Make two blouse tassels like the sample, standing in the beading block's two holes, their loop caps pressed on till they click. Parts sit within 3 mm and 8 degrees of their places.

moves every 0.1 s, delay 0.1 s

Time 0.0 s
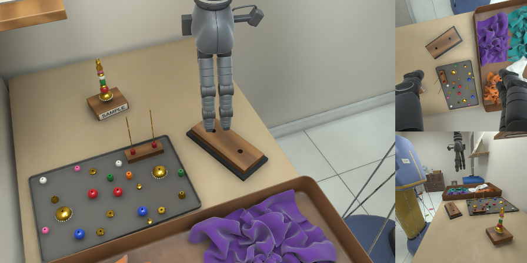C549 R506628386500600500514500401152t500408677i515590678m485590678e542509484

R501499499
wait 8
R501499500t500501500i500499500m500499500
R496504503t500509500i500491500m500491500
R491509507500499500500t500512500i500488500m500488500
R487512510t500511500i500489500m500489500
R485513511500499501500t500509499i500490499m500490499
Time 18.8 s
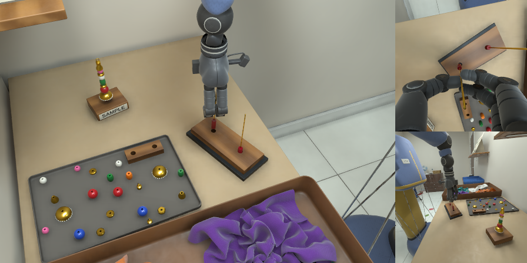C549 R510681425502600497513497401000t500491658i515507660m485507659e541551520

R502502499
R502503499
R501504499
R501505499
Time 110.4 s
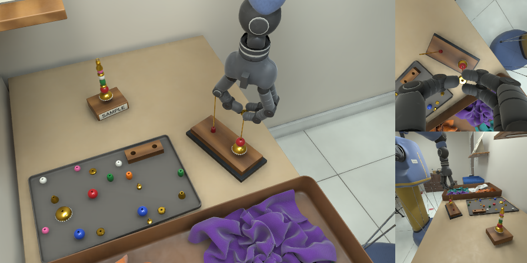C549 R527666406499600504593502462003t500486658i515510659m485512661e560545499

R501503499
R501505499
R501507499
R501514499
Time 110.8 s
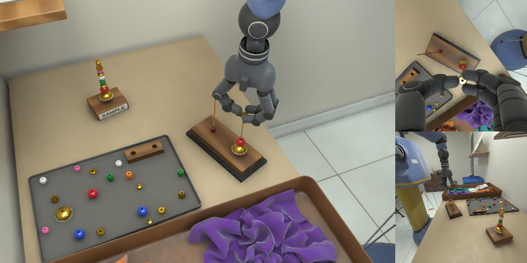C549 R527669406499600504593502462003t500486658i515510659m485512661e559547499

R501521499e495512499
R501528499e493516497
R502532499e493519498
R501530499500500501500
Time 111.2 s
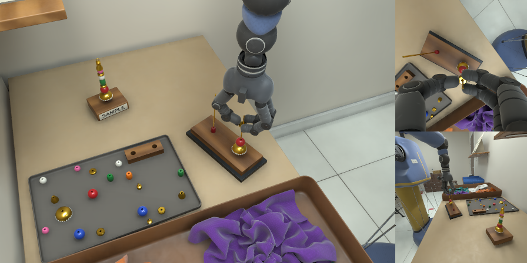C549 R527678406499600504593502462003t500486658i515510659m485512661e557551497

R501524500
R502513500
hold
hold
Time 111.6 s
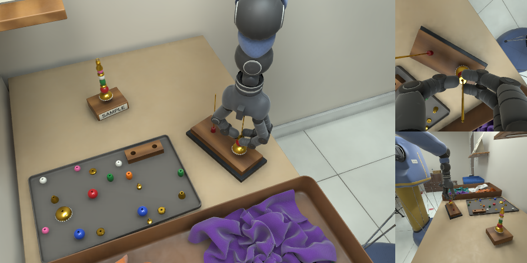C549 R527689406499600504593503463003t500486658i515510659m485512661e554557496

hold
R501499499
hold
hold
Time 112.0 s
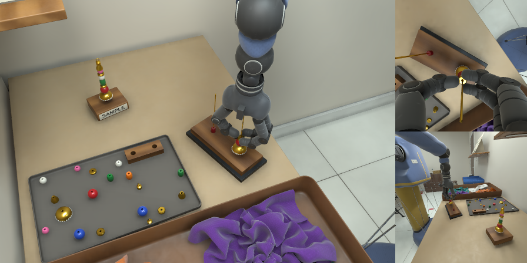C549 R527689406498600504593503462003t500486658i515510659m485512661e554557496

hold
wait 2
Rt500500499i500502501m500499499
Rt500497500i500506501m500503499
Rt500495500i500509501m500506499
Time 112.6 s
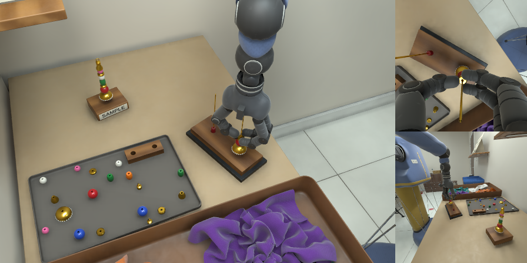C549 R527689406498600504593503462003t500486658i515510659m485513661e554557496

Rt500495501m500506500
hold
hold
hold
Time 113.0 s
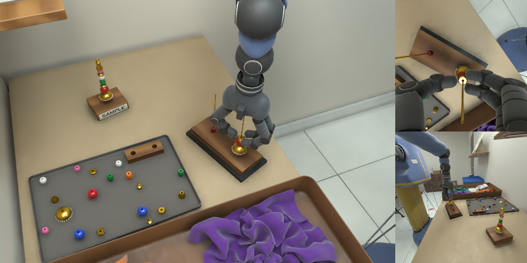C549 R527689406498600504593503462016t500480659i515519660m485519660e554557496

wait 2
R501488499t500498500i500502500m500502500
R501476499
R502465499t500498500e509482505
R501458499e510477503
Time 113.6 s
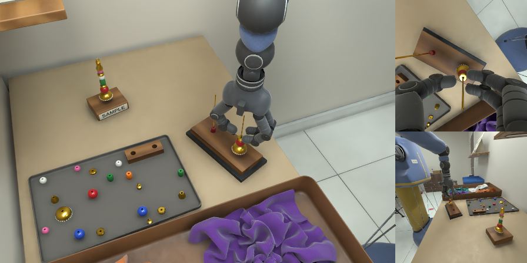C549 R527684407498600504593503462018t500479659i515520660m485520660e556555497

R500455498500501500500e511478504
R496458497500503500500e510482504
R482474492499507499500e500491496
R466492485497510499500e489500486
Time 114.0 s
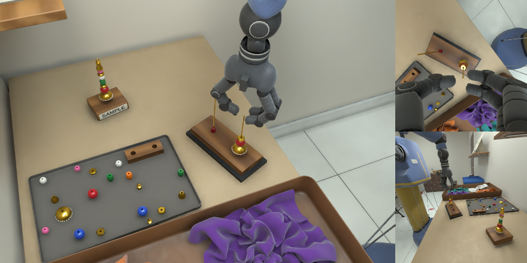C549 R526665406498600503591503459020t500478659i515520660m485520660e560544498

R456508482497512500500e482508481
R454517482497513500500e480515481
R454519482497513501500e480518481
R455519482497512502500e481518481
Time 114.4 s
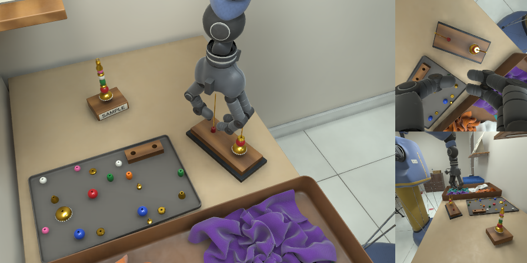C549 R509668399500600500583500445020t500478659i515520660m485520660e553546491

R456519482496512502500e482518481
R455519481496513502500e482519480
R454520482497513502500e482521479
R455521483497513503500e482521476
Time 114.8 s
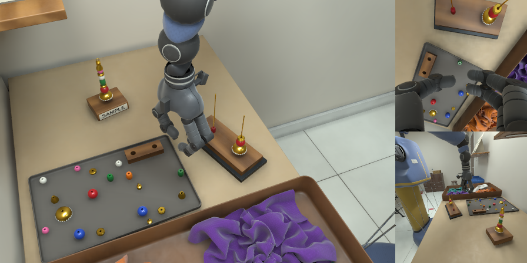C549 R486678390499600494569497428020t500478659i515520660m485520660e542555478

R455521486497512503500
R456521490497512503500
R457522494497512503500
R459522498497511503500
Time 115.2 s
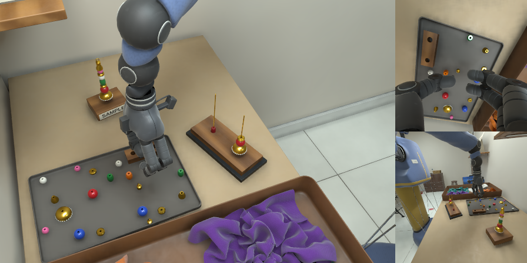C549 R465688384495599491555495417020t500478659i515520660m485520660e536564468

R460522503498507503500e490521483
R463522506499504503500e489518478
R471518506e491516481
R480513506e494516488
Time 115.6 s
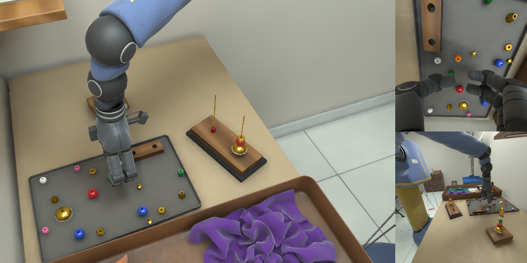C549 R449697385493599489547493412020t500478659i515520660m485520660e532570461

R490506504
hold
hold
hold
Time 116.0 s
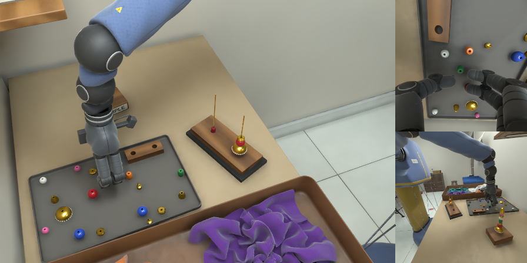C549 R444701387492599488547494412020t500478659i515520660m485520660e531573459

R501504499
R501509499
R501512500
R501512500
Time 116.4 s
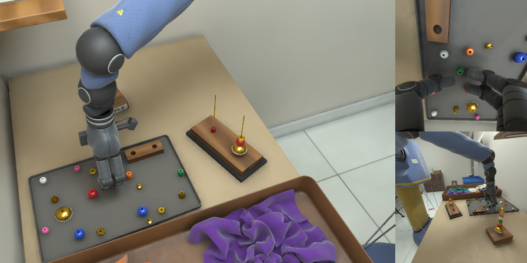C549 R444703386492599489547494412020t500478659i515520660m485520660e531575458

R501512499
R501509499
R501504499
hold
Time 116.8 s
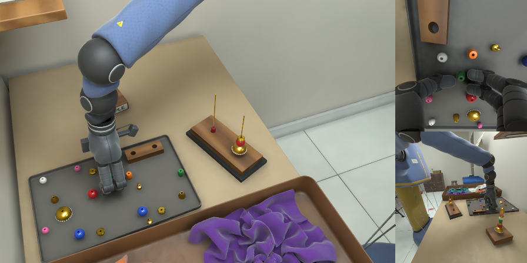C549 R443709387492599489547494412020t500478659i515520660m485520660e531578457

R502499499
hold
hold
hold
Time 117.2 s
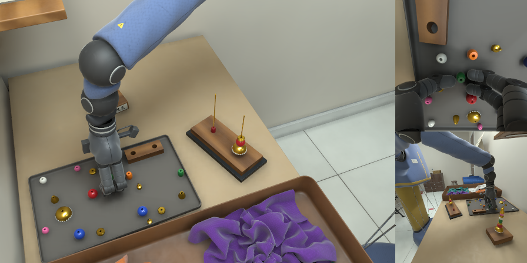C549 R443709386491599489547494412020t500478659i515520660m485520660e531579458

Rt500506500i500495500m500495500
hold
Ri500495500m500495500
Rt500504500i500495500m500495500
Rt500498500i500500499m500495500
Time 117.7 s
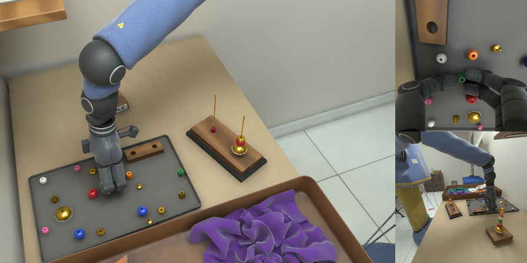C549 R444709386491599489547494412011t500483659i515517661m485516660e531579458

Ri500500499m500495500
Rm500495500
Rm500495500
Rt500502499i500499500m500500499
